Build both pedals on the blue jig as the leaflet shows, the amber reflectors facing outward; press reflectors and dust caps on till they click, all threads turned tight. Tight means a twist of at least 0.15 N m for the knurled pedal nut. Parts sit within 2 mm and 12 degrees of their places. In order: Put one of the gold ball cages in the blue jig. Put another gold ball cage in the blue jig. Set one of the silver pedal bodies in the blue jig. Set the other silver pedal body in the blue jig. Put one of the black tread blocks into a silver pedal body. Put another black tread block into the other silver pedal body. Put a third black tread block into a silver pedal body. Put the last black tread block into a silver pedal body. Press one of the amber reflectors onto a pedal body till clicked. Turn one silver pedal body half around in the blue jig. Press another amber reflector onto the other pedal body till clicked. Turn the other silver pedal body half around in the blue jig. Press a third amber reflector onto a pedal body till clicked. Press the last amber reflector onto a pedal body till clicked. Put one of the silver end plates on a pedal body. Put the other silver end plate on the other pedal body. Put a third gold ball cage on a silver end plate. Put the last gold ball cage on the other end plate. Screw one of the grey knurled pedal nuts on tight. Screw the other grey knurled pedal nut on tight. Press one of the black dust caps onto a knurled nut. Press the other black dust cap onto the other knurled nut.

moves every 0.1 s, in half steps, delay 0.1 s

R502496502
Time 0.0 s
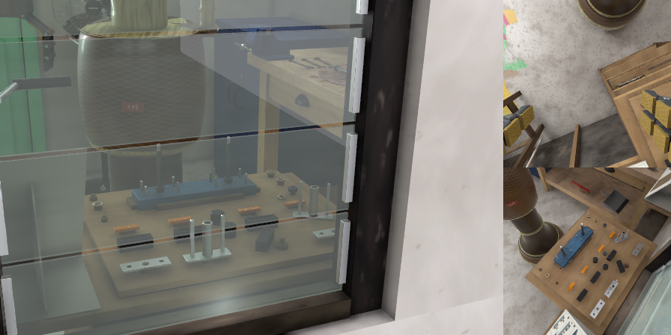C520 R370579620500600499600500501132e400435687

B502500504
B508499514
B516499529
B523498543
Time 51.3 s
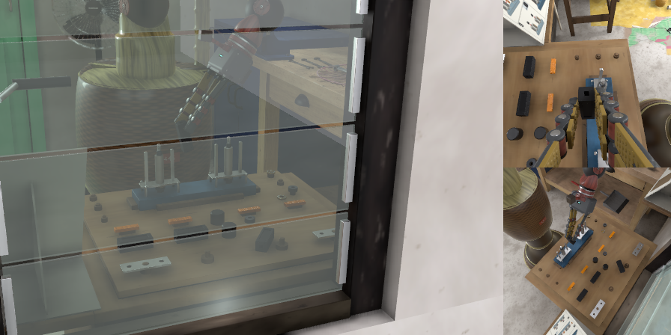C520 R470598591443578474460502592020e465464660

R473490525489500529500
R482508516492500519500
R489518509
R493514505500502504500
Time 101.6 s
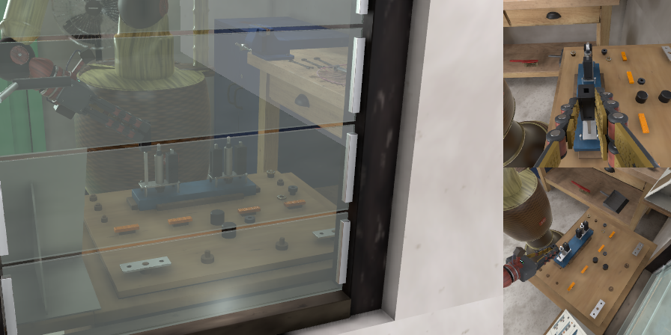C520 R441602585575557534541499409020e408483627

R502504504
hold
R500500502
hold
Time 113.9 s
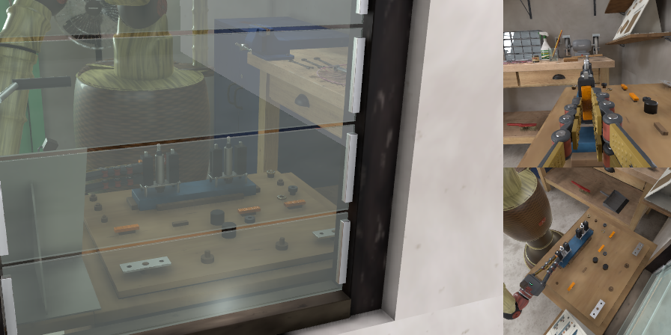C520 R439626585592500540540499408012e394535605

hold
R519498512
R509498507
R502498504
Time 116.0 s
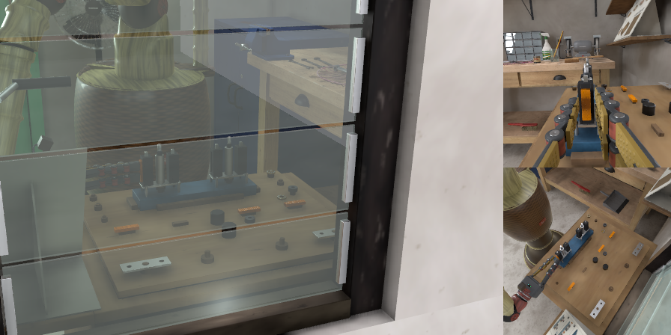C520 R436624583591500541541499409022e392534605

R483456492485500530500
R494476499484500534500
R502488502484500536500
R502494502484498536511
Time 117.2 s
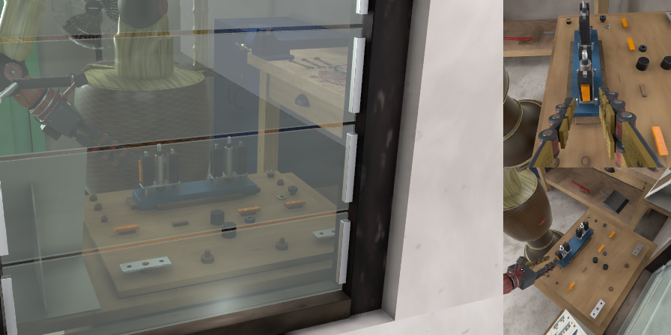C520 R433616581566570528540499408033e407486625

R519486510484500536500
R521484512482500536500
R527482513482500536500
R532480518484500536500
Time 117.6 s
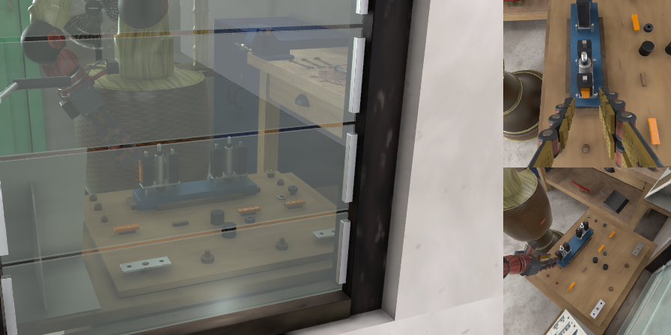C520 R437614583546587519540499408033e417474636

R540476521484500536500
R546472523484500536500
R550470524484500536500
R548472523486500537500
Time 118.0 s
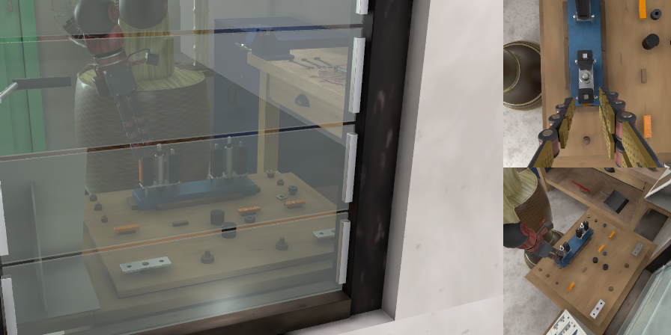C520 R445610586522597508540499408033e430463649

R540494521489500529500
R529518513492500519500
R511542509497500510500
R502546502
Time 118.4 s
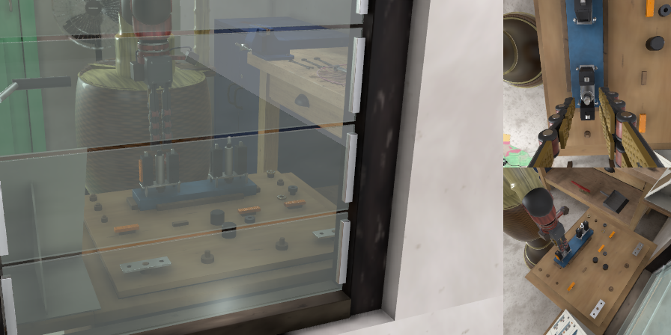C520 R453609590501600500540499408033e439460656

R498540502
R498526502
R498510504
hold
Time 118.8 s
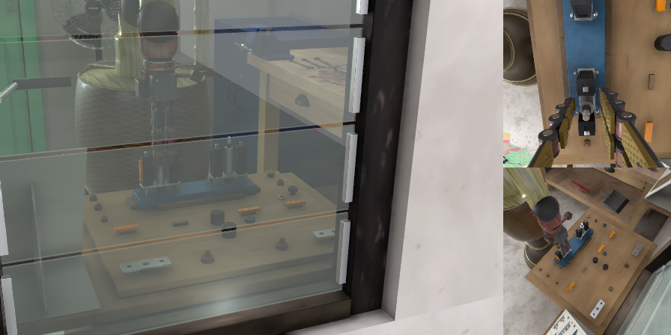C520 R454617590500600500540500408033e441464651

R500498502
hold
R500498500500500500467
hold
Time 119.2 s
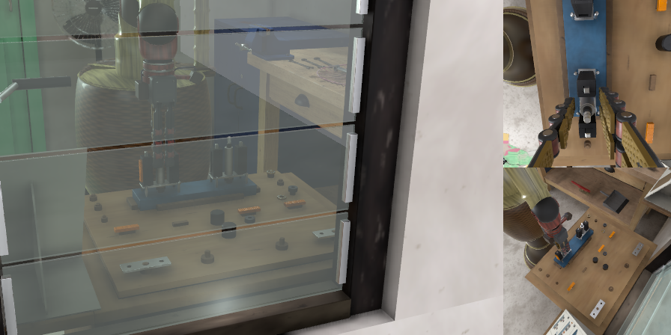C520 R454618590500600499540500408033e441464651

hold
hold
hold
hold
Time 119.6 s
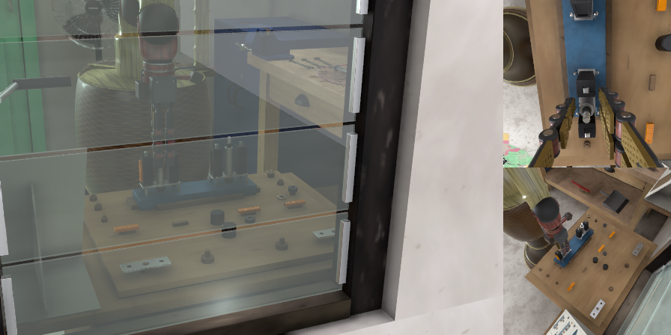C520 R454618590500600500540500408030e441464651

hold
hold
hold
hold
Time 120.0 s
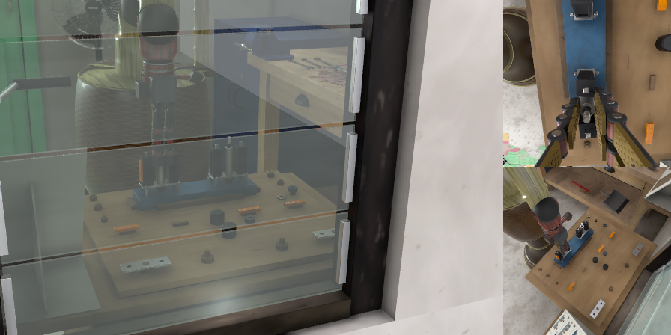C520 R454618590500600500540500408019e441464651

hold
hold
hold
hold
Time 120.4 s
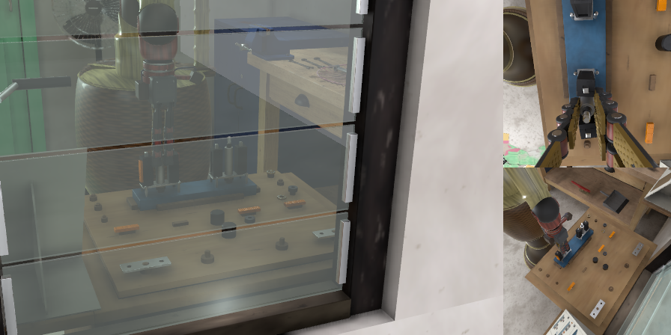C520 R454618590500600500540500408018e441464651

hold
hold
hold
hold
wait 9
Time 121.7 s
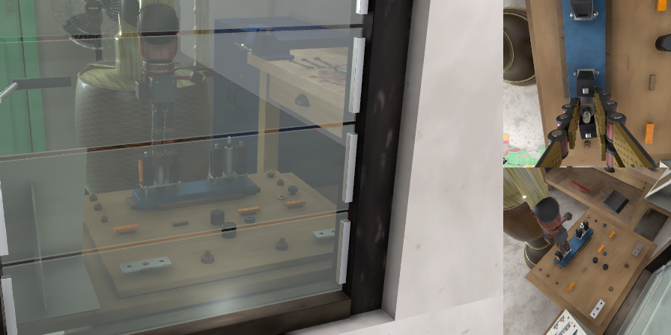C520 R454618590500600500540500408018e441464651

hold
hold
hold
hold
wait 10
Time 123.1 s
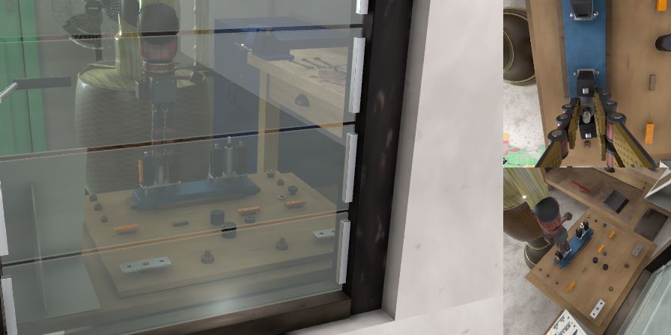C520 R454618590500600500540500408018e441464651

hold
hold
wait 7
R498496502
R498490502
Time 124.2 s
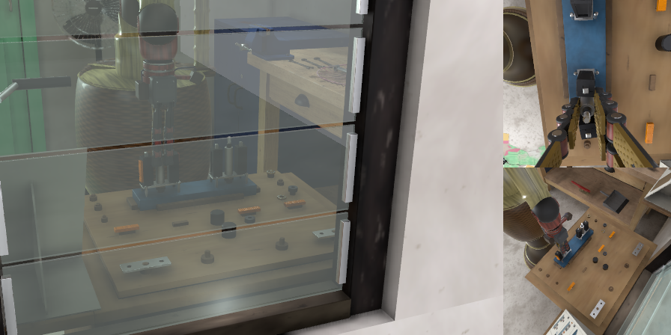C520 R454618590500600500540500408018e441464651

R498484500498502498500
R498480500
R498482500
R498486500
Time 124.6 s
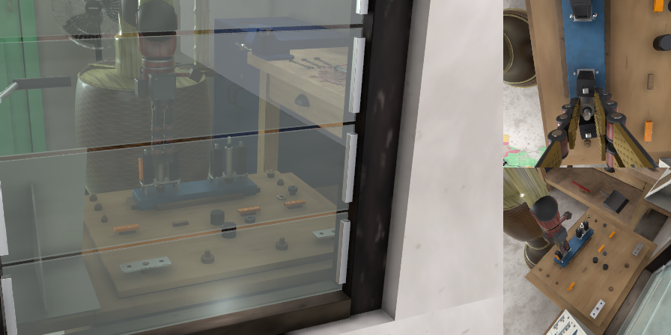C520 R454616590501600499539499408018e440463652

R498492500500492500500
R498494500500456500500
R498496500500416500500
R498496500500394500500
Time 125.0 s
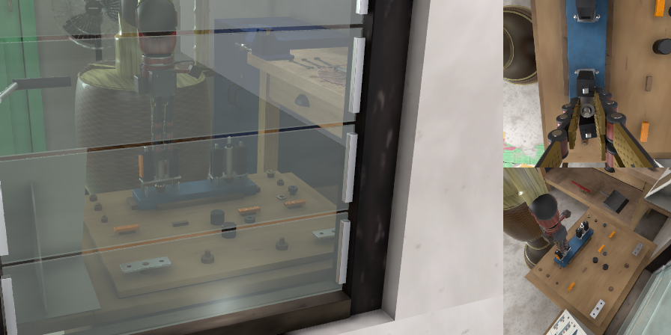C520 R454615590501600499549499413018e440462653

R498496500498388500500
R498496498498388500500
R498496498498388500500
R498496498500388500500
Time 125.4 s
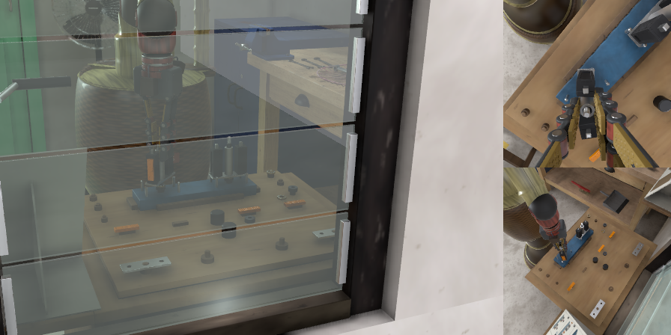C520 R454615591501600499596499471018e440462653

R500496498500388500500
R500494498498388500500
R500494498498388500500
R502494498498388500500
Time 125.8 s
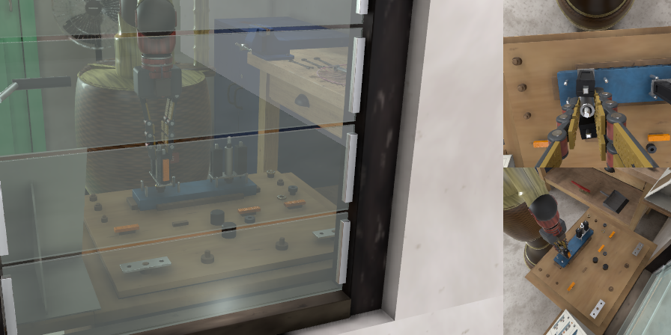C520 R453615591500600500588500547018e440463653

R502496498498386500500
R502496498498386500500
R504496498500388500500
R504496500500388500500
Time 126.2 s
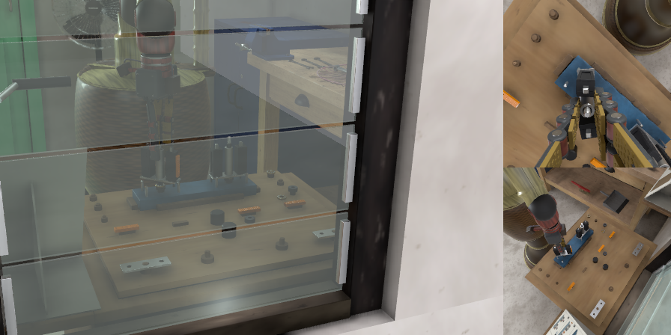C520 R453615590500600499529501596018e440463653

R504496500498394500500
R504496502498432500500
R502498502500472500500
R502504502
